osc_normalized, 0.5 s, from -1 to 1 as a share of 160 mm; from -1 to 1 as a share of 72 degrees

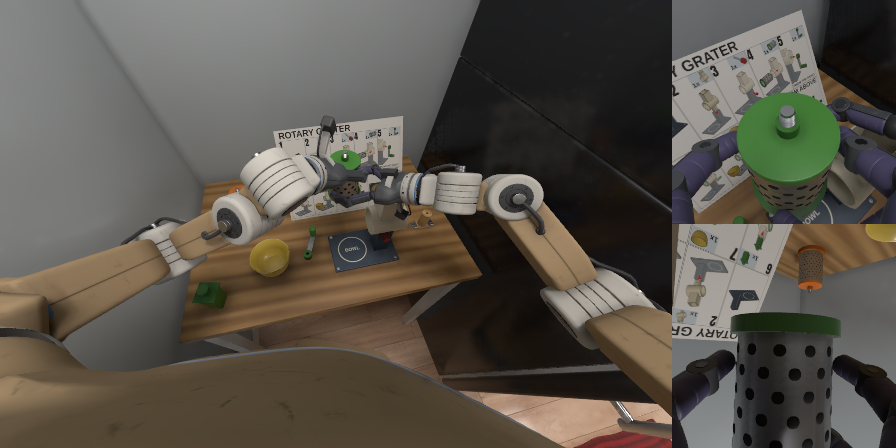R 469 46 286, 38 83 -40, -91 42 -1, 71, tips 0 -44 146, 0 44 147. L 467 56 339, 82 -24 -52, -28 -96 0, 61, tips 0 42 146, 0 -35 146. Base. Camera 89 11 659, 57 9 -82, 15 -99 0

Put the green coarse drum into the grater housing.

[0.000, 0.000, 0.000, 0.000, 0.000, 0.000, 0.24, 0.000, 0.051, -0.006, 0.000, -0.109, -0.020, 0.000, 0.000, 0.000, 0.000, 0.000, 0.000, 0.27, 0.000, 0.000, 0.000, 0.000, 0.000, 0.000, 0.000, 0.000, 0.000]
